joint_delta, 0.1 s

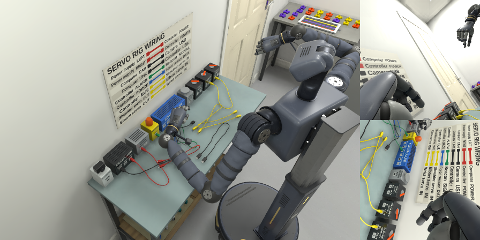R joints 95 73 -73 122 97 -54 -49, 508 -219 342, 67 -4 -74, 6 100 0, 17, tips 15 25 124, 15 69 125, 6 43 74, -10 40 66, -22 39 60. L joints -11 36 23 106 -50 63 108, 447 289 187, 45 -74 -49, -33 38 -87, 8, tips 15 -30 123, 16 -63 124, 7 -43 73, -10 -40 65, -21 -39 59. Torso joints 705. Base. Camera -368 835 1172, 58 -36 -73, -52 -86 0

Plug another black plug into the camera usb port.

R500500500500500500500499t500500500i500500500m500500500r500500500l500500500 L460417504529496408503504t499504502i499496501m500500500r500500501l500500500 B500500500
